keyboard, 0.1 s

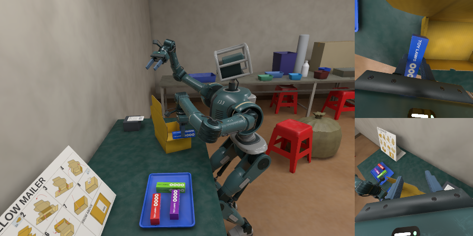R -164 209 1277, -53 57 -63, -77 -1 64, 58. L 8 543 1048, 0 100 0, -17 0 99, 32. Base. Camera 672, -1 39 92, 100 4 0

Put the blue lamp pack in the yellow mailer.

L> a4 r1 w27 q1 x2
